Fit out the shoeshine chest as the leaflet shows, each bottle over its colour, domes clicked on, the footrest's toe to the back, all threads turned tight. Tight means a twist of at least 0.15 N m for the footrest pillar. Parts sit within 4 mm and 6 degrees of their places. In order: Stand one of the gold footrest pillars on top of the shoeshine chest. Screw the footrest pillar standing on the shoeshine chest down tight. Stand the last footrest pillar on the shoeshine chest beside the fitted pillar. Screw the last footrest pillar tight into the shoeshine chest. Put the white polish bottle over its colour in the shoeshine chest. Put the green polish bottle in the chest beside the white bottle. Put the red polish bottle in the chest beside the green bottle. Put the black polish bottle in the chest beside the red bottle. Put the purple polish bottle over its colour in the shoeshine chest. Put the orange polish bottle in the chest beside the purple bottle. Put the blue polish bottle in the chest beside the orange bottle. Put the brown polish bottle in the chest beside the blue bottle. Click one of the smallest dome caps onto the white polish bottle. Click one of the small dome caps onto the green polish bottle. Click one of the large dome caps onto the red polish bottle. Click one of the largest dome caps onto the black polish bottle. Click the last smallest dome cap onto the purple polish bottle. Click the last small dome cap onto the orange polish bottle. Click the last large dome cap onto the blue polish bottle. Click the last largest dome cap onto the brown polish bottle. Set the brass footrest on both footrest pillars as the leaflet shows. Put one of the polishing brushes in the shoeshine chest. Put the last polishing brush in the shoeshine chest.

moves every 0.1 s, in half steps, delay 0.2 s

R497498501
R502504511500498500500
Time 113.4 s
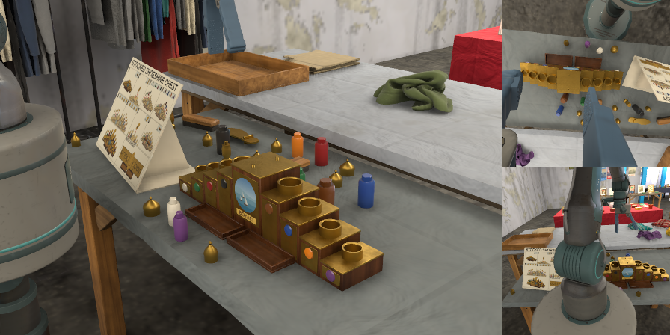C523 R477559548500600500457500590090e399445530

R511516528500496500500
R517534551500492500500
R523548572500488500500
R522558588501486498500
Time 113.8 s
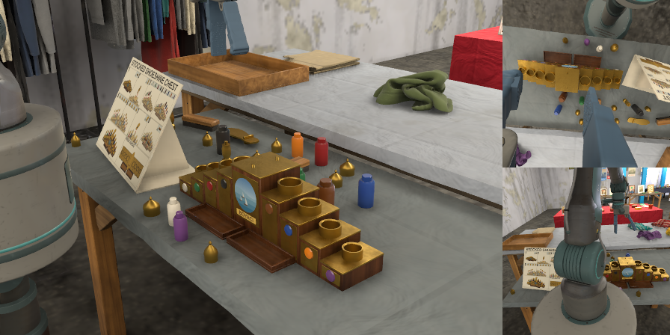C523 R480563554500600500454500589090e404447532

R518564597501486498460
R514568601501484498460
R510570604501484498460
R504572602503484499474
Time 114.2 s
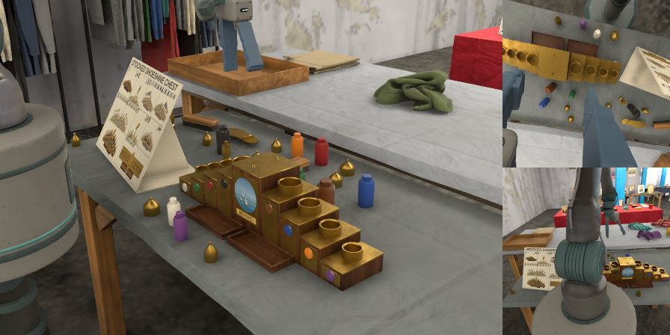C523 R485576574500600499445500583069e415455544

R498572603503482499500
R492572602501482498500
R487574601501484498500
R482574598503484499500
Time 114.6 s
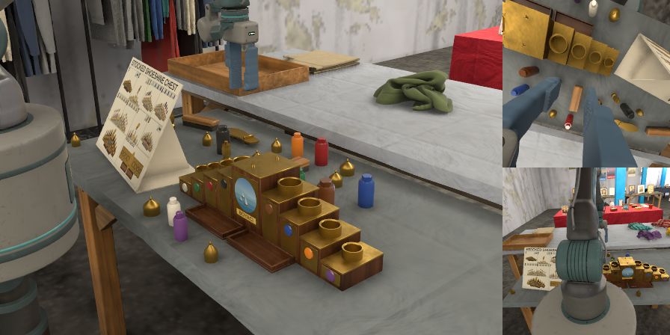C523 R485592595499600499435500576043e424466558

R479576596503484499500
R474576593503484499500
R470578592503484499500
R466580587504486498500
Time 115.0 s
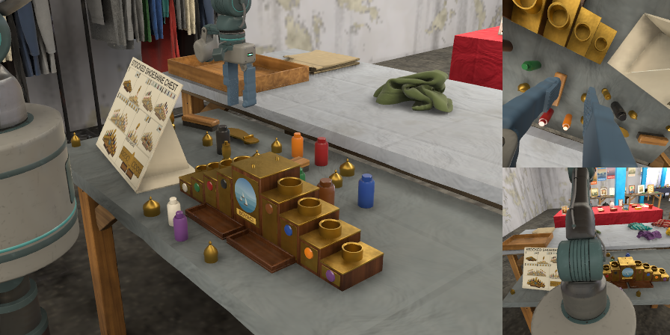C523 R482608616499600499426500568043e428479573

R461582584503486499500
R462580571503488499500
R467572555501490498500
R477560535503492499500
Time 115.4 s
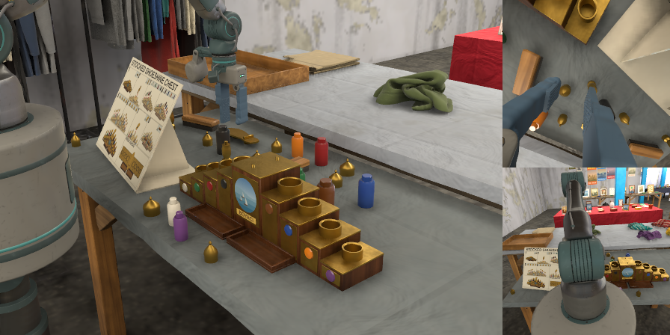C523 R474626634500600499420500560043e428494586

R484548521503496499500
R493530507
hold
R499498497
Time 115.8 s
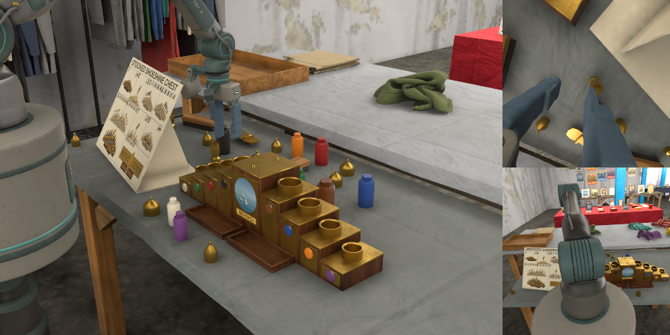C523 R471637639500600499418500557043e428502592

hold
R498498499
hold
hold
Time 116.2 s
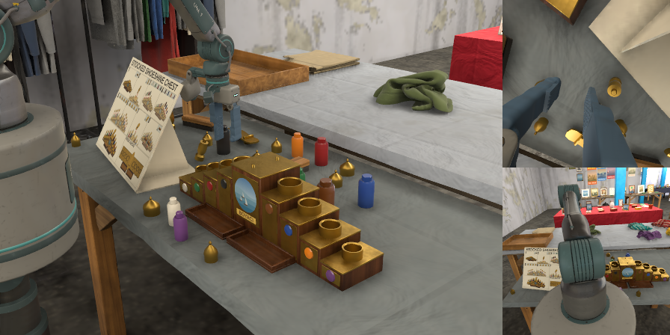C523 R471637639500600500418500557043e428502592

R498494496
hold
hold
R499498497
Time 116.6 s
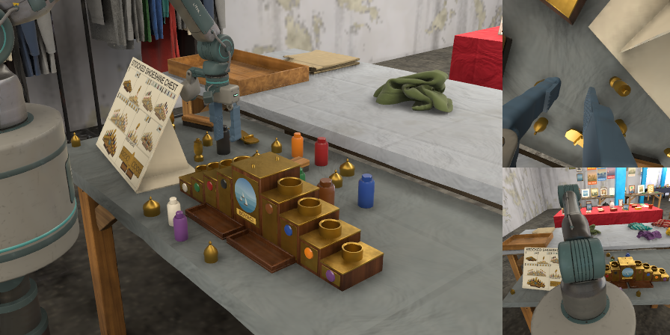C523 R471637639500600500418500557043e428502592

hold
R499492497
R499472497
R499446497
R498418499
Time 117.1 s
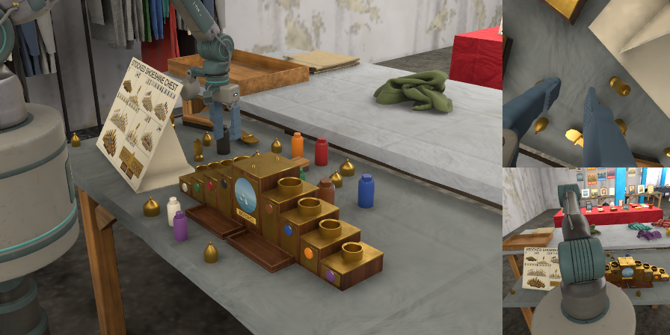C523 R471635639500600500418500557043e427501591

R498396499500498500500
R497382505499490502500
R494376513500480504500
R491378525500460507500
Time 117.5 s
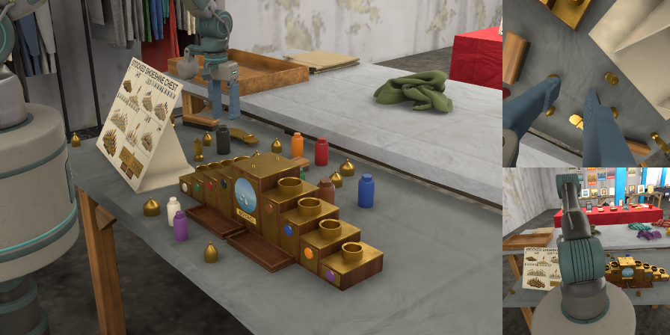C523 R471615640500600500416500555043e423488587

R486390534501440510500
R480416535501426513500
R477442533502420515500
R478466524506418516500
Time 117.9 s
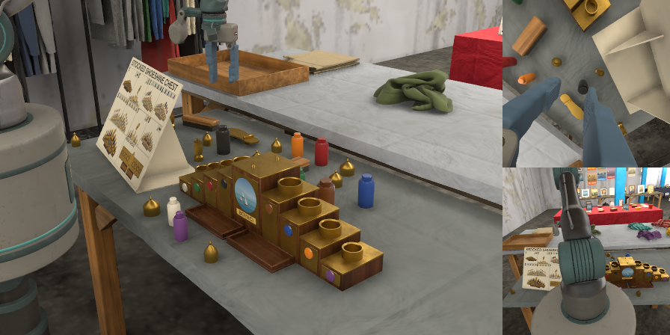C523 R468593646494600500402494519043e418481584

R478480517508416517500
R476490508511418516500
R475498503514418516500
R474504495516418515500
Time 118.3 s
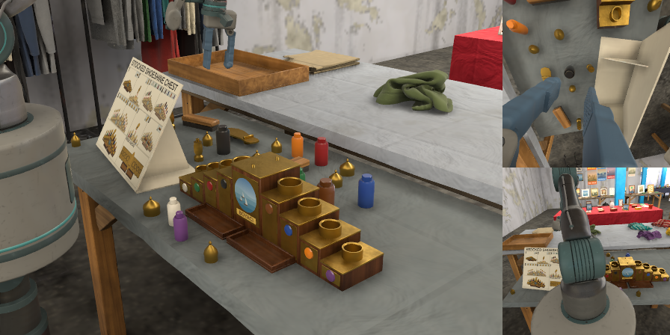C523 R464588651483599498410484459043e419484586

R474510488516418515500
R474514481518420516500
R474518474521422516500
R473524464524422518500
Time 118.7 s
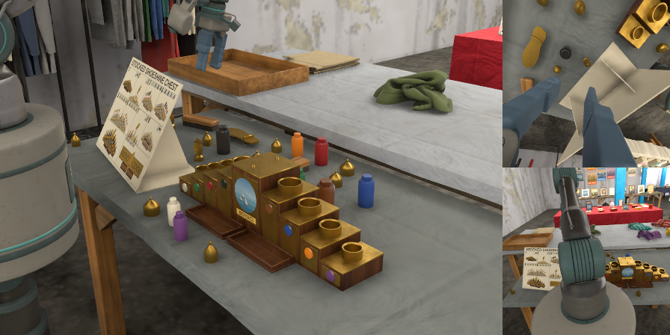C523 R458591649473596497452484414043e420486587

R474534459525426516500
R479562463520442513500
R484590473513462509500
R492612483505480503500
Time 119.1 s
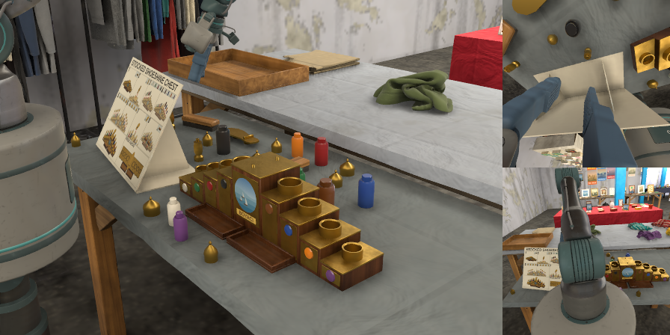C523 R453599642464593497502498400043e423487586

R497616493502494501500
R499606497
R499588497
R499566497
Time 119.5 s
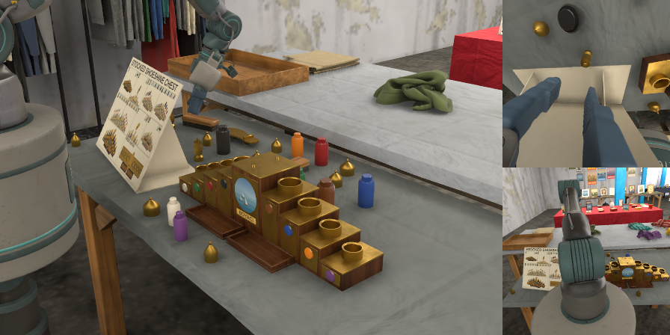C523 R452623641462592496511500401043e428501591

R499546497
R499524497
hold
hold
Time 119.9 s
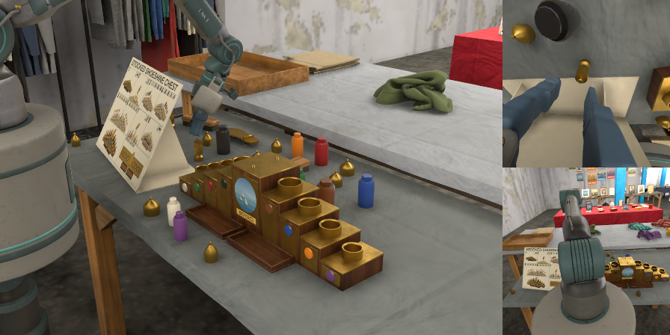C523 R452635641462592496511500401043e430509593

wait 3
R499496497
hold
hold
R499502497
R498526496
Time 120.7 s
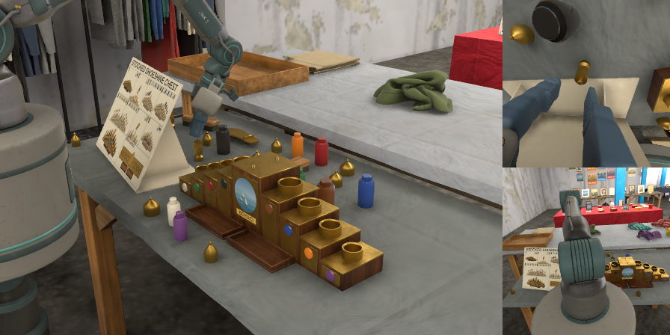C523 R452634641462593496511500401043e430509593

R498552496501502498500
R497562498
R497554501
R497534501
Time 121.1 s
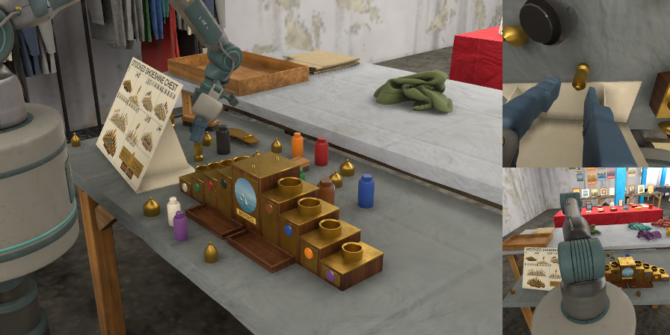C523 R452642640463593496510500400043e431515594

R499516502
hold
hold
R499498497500500500460
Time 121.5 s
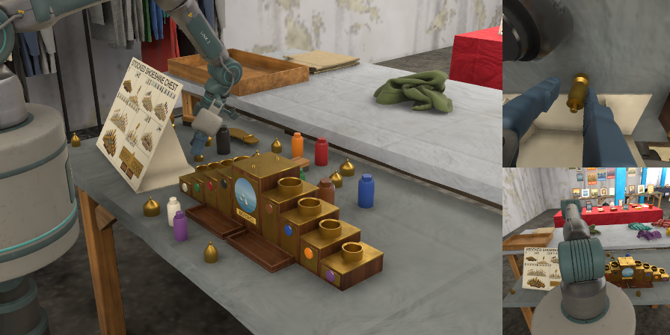C523 R452649641463593497510500400043e432520595

R499498497500500500460
R498498499500500500460
hold
hold
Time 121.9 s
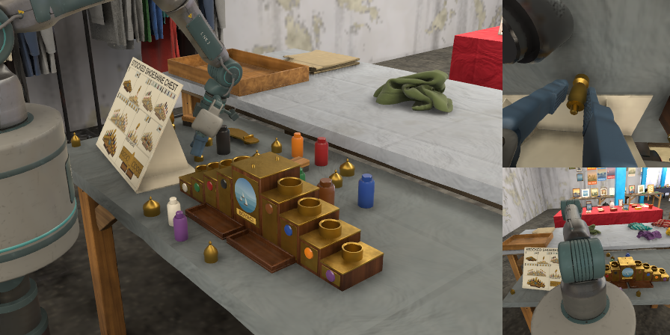C523 R452649641463593496510500400025e432520595

R499496497
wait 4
R499474497
R499448497
R499416497
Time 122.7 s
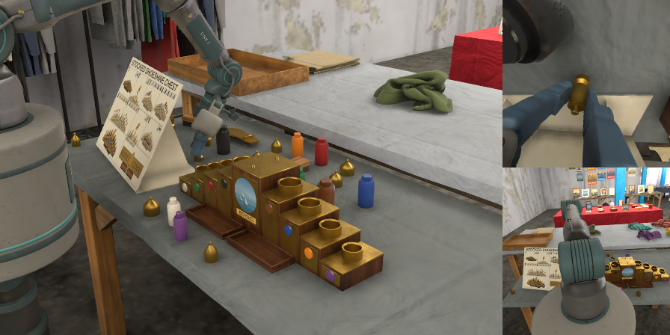C523 R452648641463593496510500400025e432519595

R499398497
R500382500
R500376496
R510384478500502500500
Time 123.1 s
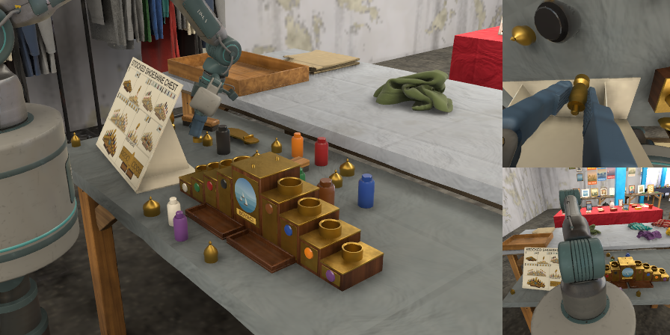C523 R452628641463593497509500400025e429504592

R522404455500506500500
R539434425499512502500
R553462403499514502500
R560478391499516502500
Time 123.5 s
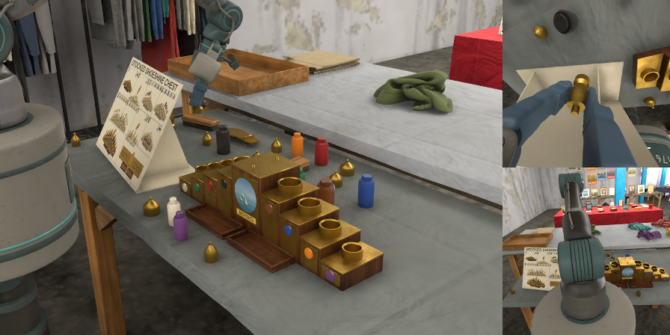C523 R456609633464593499505500400025e427488582

R560482388499516502500
R558484387500516500500
R558486387498514499500
R560488388498514499500
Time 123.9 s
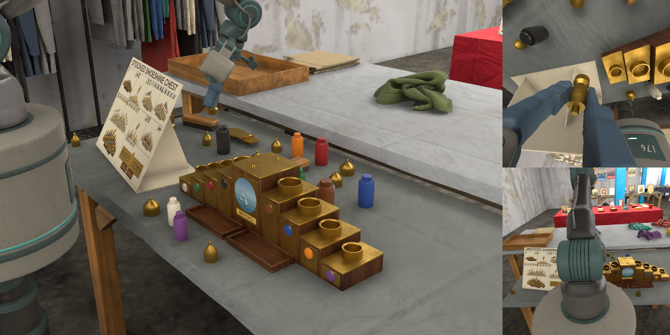C523 R469605610463593503493501400025e434482568

R558490390498516499500
R558490390498516499500
R558492390497516501500
R560494388497516501500
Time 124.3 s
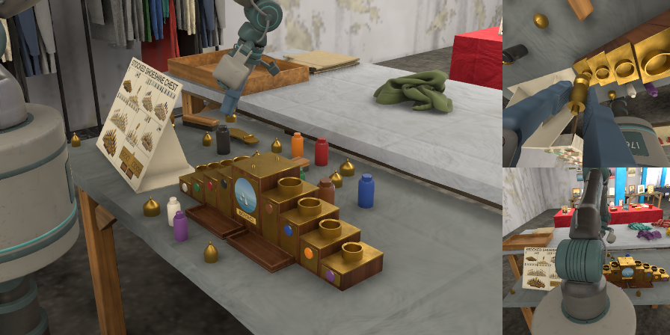C523 R481603587463593507481500402025e440480554

R560496388498516499500
R558496390500516500500
R556498394500514500500
R549504405498512499500
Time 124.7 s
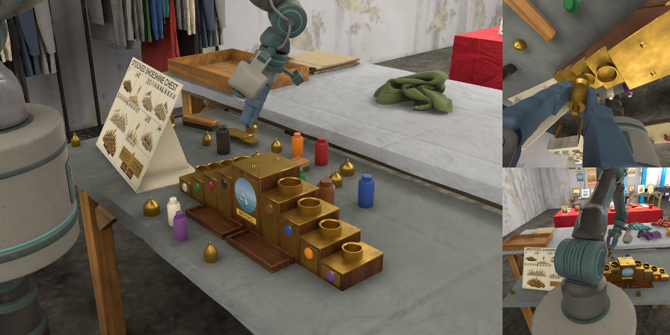C523 R494603563464593511470500405025e446482540

R540508423498512499500
R528510445498508499500
R518514464498506499500
R508508484
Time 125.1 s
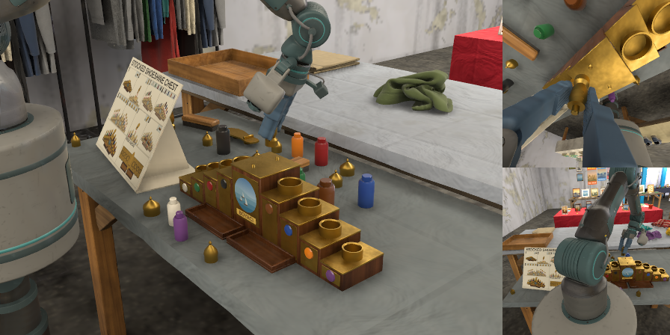C523 R503605546465592514462500408025e451487530

R500502496
hold
R497496501
hold
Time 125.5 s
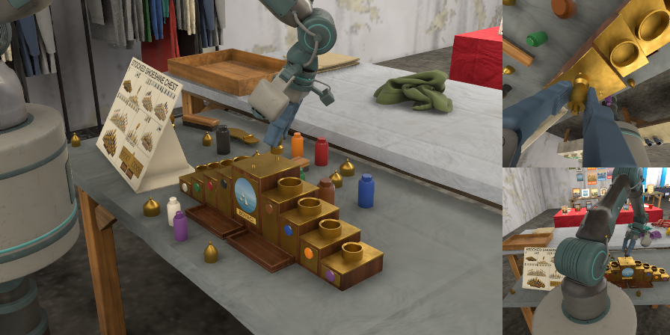C523 R504607544465593514461499408025e452488529

hold
R496496502
hold
R496496502
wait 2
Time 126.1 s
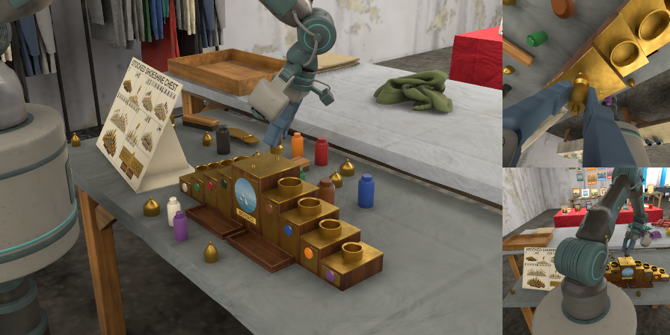C523 R504606544465593514461499408025e452488529

R500498507
R501498513
R501502510
R498504503500500500500
R497506501
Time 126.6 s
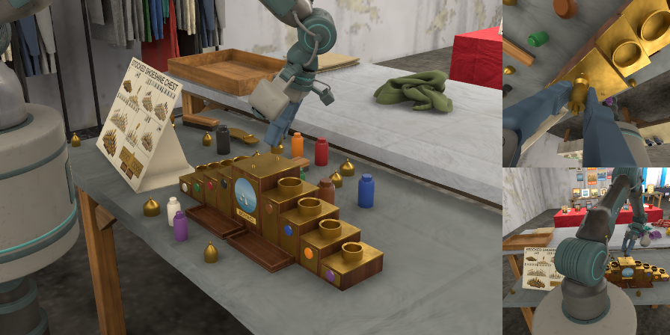C523 R504607545465593514461499408025e452489530

R497506501
R497510501
R497512501
R497508501
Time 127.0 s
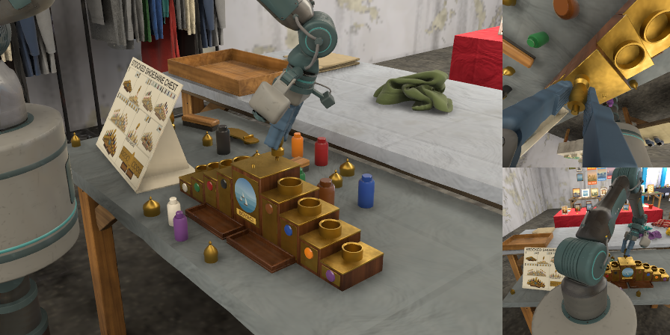C523 R505609545465593514461499408025e453490530

hold
hold
R497500505500528500500
R495500508500554500500
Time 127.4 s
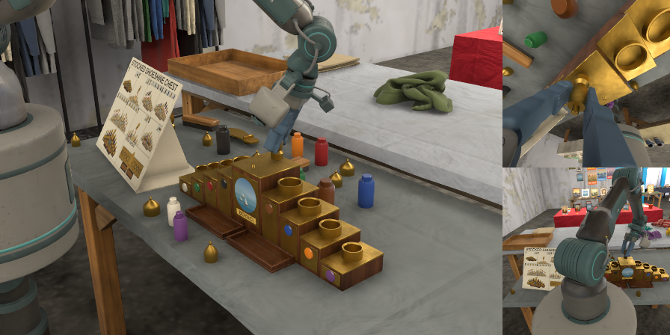C523 R504610545465592514461499408025e454491530

R495500508500566500500
R495500508499562502500
R497500505499540502500
R496500502
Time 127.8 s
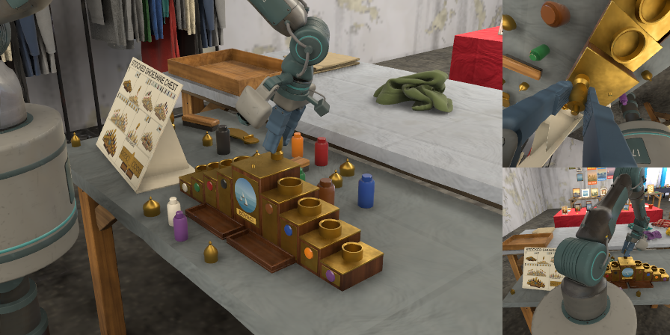C523 R504610547473592526430500428025e451486526

hold
hold
R497500501499500502511
hold
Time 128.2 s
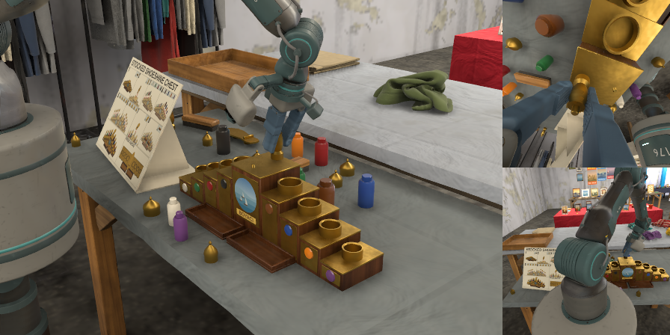C523 R504610547476592529422500437025e450485525

hold
hold
R498498499491496492500
R497498493476486478500
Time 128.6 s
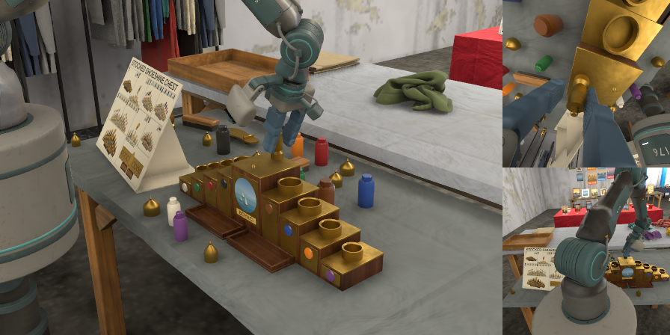C523 R503611547475592529422499437036e451486525

R499496490465478466500
R502496489461474461500
R506496490471460467500
R509496494487438482500
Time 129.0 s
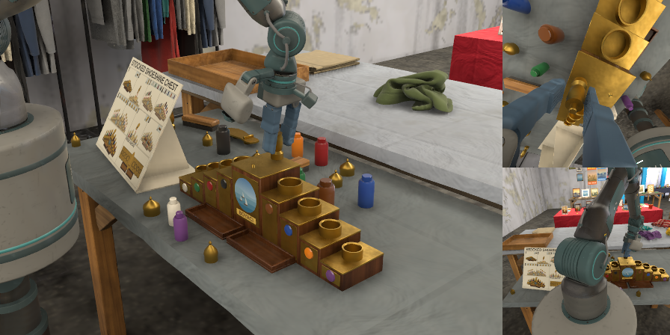C523 R504611545493600507431500427036e444478532

R510496495497420493500
R512496500499414497500
R507496504500434500464
R501498506500468500500
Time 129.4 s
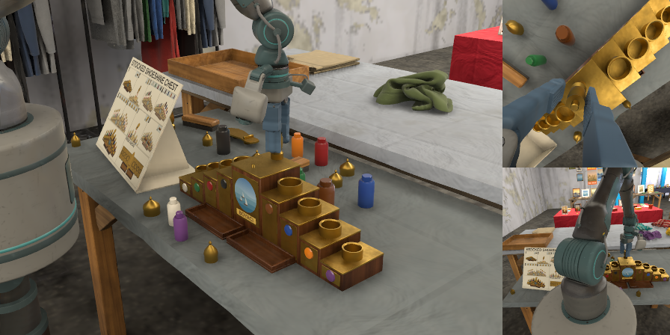C523 R506611544500600500478500403036e443476534

hold
hold
hold
hold
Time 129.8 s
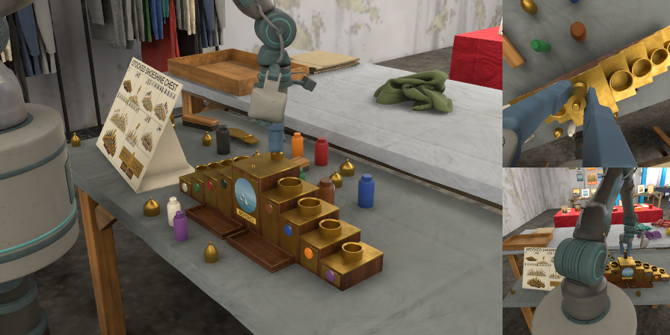C523 R507611544500600500492500400025e443477534

R495498504500528500500
R491500506500574500500
R487502509500610500500
R488504511500622500500
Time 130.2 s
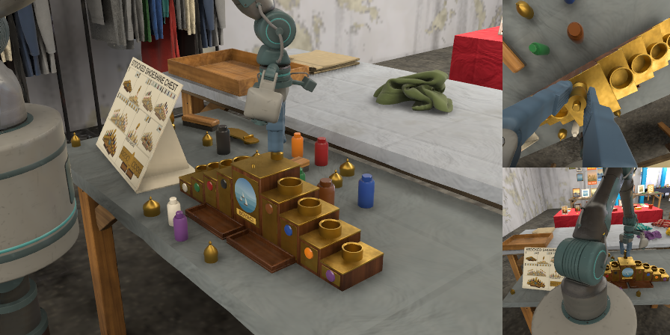C523 R506611544500600500469500405025e443476534

R490504512500624500500
R491504513500624500500
R493504515500622500500
R496504514500622500500
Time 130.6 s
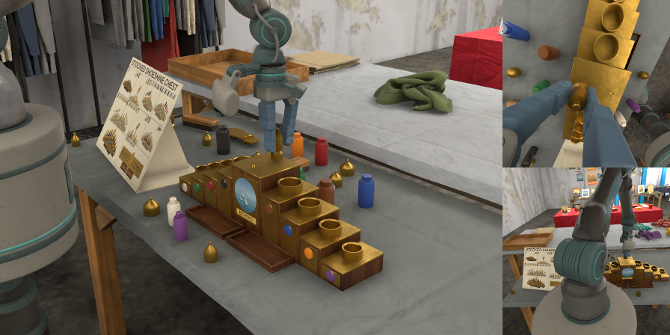C523 R504611546500600500407500463025e442476536

R498504515502622501500
R500504514503624499500
R503504514503624499500
R505504510503622499500
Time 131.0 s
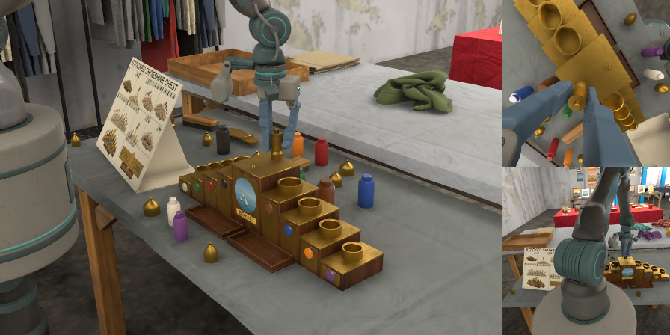C523 R505611549500600499413500549025e442476537

R506504509501622498500
R507504507501624498500
R507504504501624498500
R506504502501624498500
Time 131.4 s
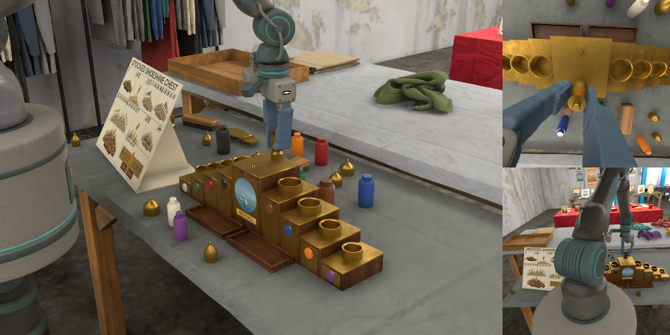C523 R507611550500600499483501598025e443478538

R506504499501624498500
R505504496501624498500
R503504495501622498500
R502504494499624497500
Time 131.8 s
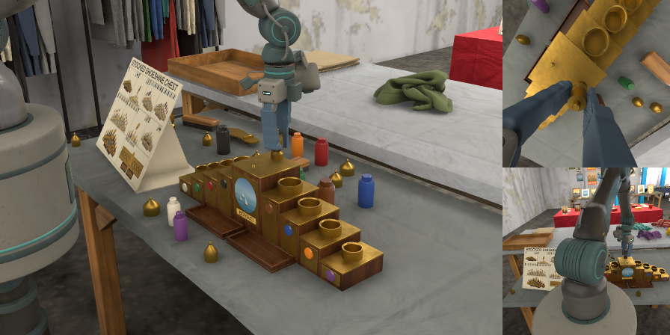C523 R510611549499600500565501576025e444479537

R500504493499624497500
R496504491499624497500
R494504491498624499500
R491504492498624499500
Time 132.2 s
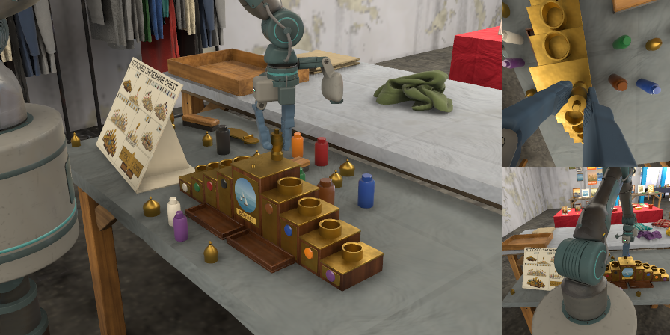C523 R510611547500600500600500498024e445479536

R490504494498624499500
R489504495498624499500
R489504498498598499500
R492504502498550499500
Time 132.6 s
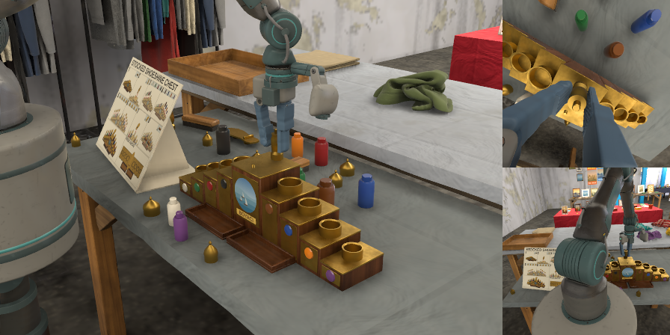C523 R509611545500600500561500421024e444478534

hold
hold
R497504505498504499511
hold
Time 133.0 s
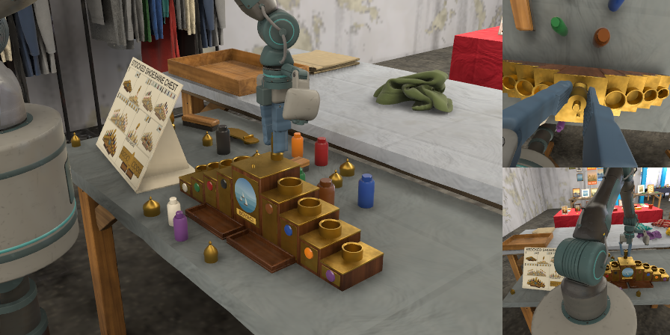C523 R508611544500600500544500410024e444478534

hold
hold
R495498504500492500500
R501496503500452500500
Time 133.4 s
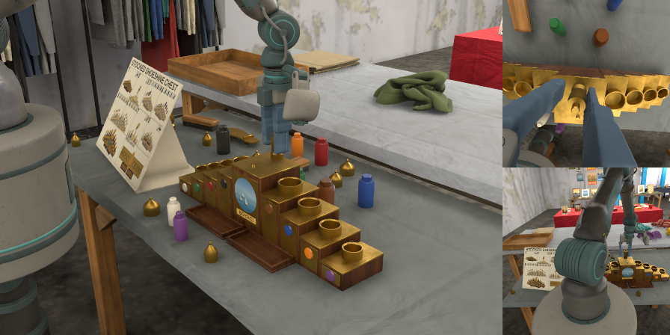C523 R509612544500600500543500410036e444478534

R508494505500408500500
R509494508500384500500
R507496512500380500500
R502496515500380500500
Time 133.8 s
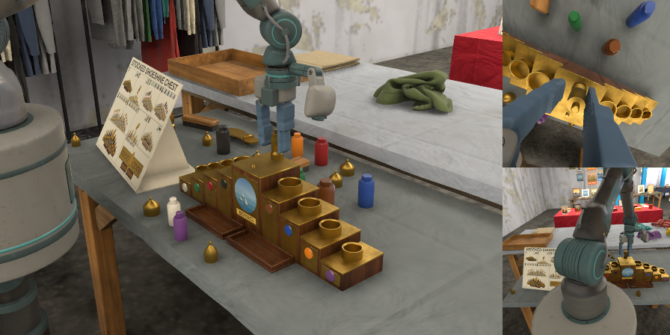C523 R511611545500600500584500446036e445479535

R498498518500380500500
R494498517500380500500
R492498516500380500500
R489496514500380500500
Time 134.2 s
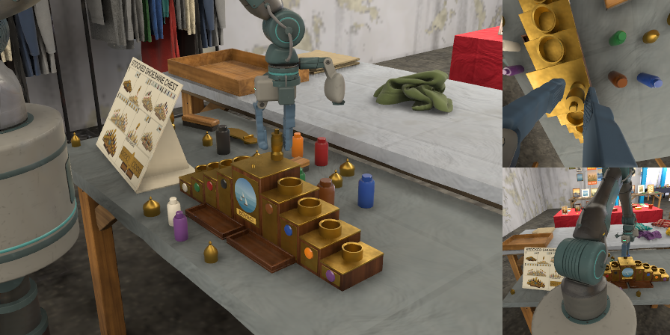C523 R511611549500600500595500531036e445480537

R485496512500380500500
R483498508502380501500
R482498505502380501500
R483496501500380500500
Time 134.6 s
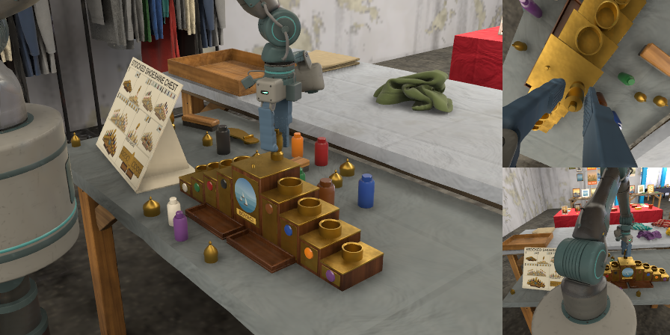C523 R509611551500600500536500593036e444478538

R481496500500380500500
R482498495500380500500
R484498492502380501500
R485498486500380500500
